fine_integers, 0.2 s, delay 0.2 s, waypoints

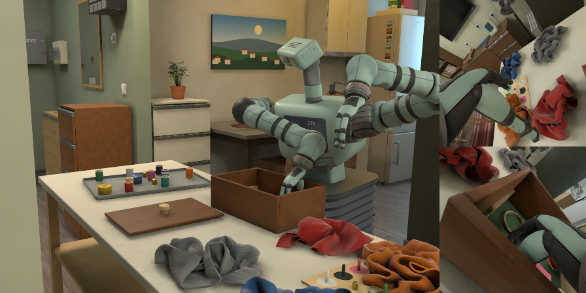R 458 189 35, -1 0 -100, 99 -12 -1, 17, tips 13 24 104, 18 53 105, 3 54 105. L 519 385 262, 0 0 -100, -96 -27 0, 81, tips 13 10 103, 18 -89 104, 3 -90 105. Base. Camera 1515 948 442, -69 -70 -17, -71 70 0
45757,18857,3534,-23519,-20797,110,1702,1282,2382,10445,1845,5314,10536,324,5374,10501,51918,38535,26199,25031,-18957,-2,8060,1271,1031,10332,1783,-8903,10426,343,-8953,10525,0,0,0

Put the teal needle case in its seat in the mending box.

45760,18856,3504,-23421,-20868,2,2056,1262,2173,10445,1845,5550,10522,347,5557,10489,51910,38497,26216,25062,-19032,-7,8060,1269,1031,10332,1783,-8903,10426,343,-8952,10525,-22,-28,-2
